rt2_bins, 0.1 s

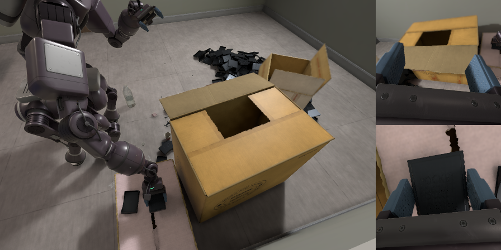R 418 -732 340, -1 -60 -80, -100 6 -3, 79. L 606 -8 859, 38 -92 -8, -86 -32 -40, 94. Camera 493 -1018 1254, 18 59 -79, 96 -29 0

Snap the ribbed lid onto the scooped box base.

0 111 133 130 126 126 122 68 128 128 128 128 128 128 0
